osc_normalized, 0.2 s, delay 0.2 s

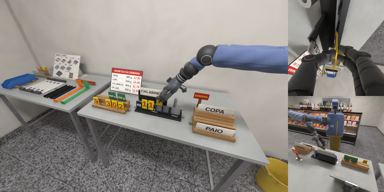R 778 -88 1012, 22 53 -82, -96 26 -9, 0, tips 0 -10 177, 15 11 178, -15 11 178. Base. Head 2 32. Camera 146 -3 1414, 85 3 -53, 4 -100 0

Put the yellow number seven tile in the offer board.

[0.001, 0.000, -0.037, -0.010, -0.065, -0.058, 1.00, 0.000, 0.000, 0.000, 0.000, 0.000, 0.000, 0.000, 0.000, 0.000, 0.000, 0.000, 0.000, 0.000, 0.000]
